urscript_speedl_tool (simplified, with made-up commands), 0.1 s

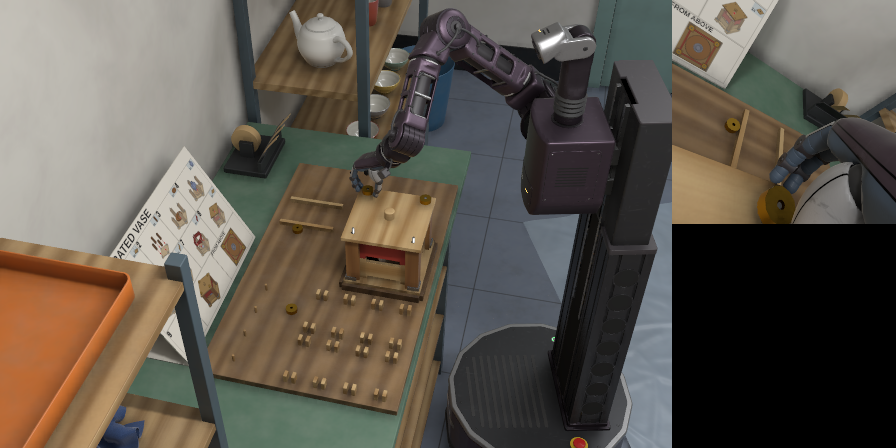R 22 1278 1540, 0 100 0, -81 -1 59, 32, tips 13 17 104, 20 61 105, 5 62 105, -8 35 49, -19 35 44. Base. Camera 1468, -3 67 74, 100 4 0

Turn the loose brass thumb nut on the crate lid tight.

speedl(in_tool([-0.012, 0.010, -0.006, -0.09, 0.07, -2.04]), a=5)
rq_move(149)
set_thumb([0.000, 0.000, 0.000])
set_index([0.000, 0.000, 0.000])
set_middle([0.000, 0.000, 0.000])
set_ring([0.007, -0.004, 0.032])
set_little([0.000, 0.008, 0.010])
set_base([0.000, 0.000, 0.00])
